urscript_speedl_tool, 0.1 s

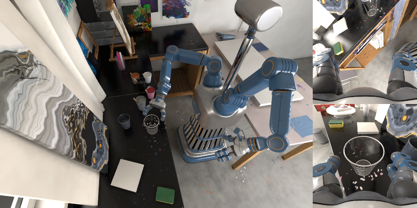R -46 854 568, -34 40 -85, -93 0 38, 102, tips 0 -63 116, 15 62 118, -15 62 118. L 306 739 300, -73 65 21, 50 30 81, 115, tips 0 72 116, 15 -71 117, -15 -71 117. Camera 972, -3 79 61, 100 3 0

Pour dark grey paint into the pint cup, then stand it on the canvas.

speedl(in_tool([-0.039, -0.009, 0.135, 0.00, 0.00, 0.00]), a=5) # right
rq_move(37) # right
set_thumb([0.000, -0.024, -0.011]) # right
set_index([0.000, 0.022, -0.010]) # right
set_middle([0.000, 0.022, -0.011]) # right
speedl(in_tool([0.000, 0.000, 0.000, 0.00, 0.00, 0.00]), a=5) # left
rq_move(0) # left
set_thumb([0.000, 0.000, 0.000]) # left
set_index([0.000, 0.000, 0.000]) # left
set_middle([0.000, 0.000, 0.000]) # left
